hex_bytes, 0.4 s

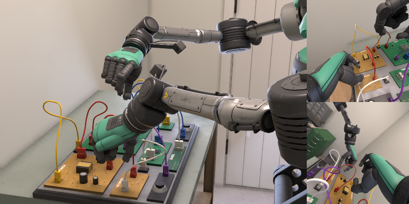R -71 321 959, -24 87 -43, -15 -47 -87, 26, tips 16 18 107, 16 75 107, 7 43 75, -10 40 66, -21 39 60. L -77 415 862, 4 91 41, 99 1 -13, 14, tips 15 -26 125, 15 -68 126, 6 -44 74, -10 -40 66, -22 -39 60. Base. Camera 514, 0 32 95, 100 0 0

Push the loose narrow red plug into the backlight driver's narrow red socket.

7E17966F68AF84D7EDC5980781C8048077EE8027F38007FF8017FE81480A80080080E7E45EC7ED7657FBAAE800890800800766802800800800800800800800800800800800800
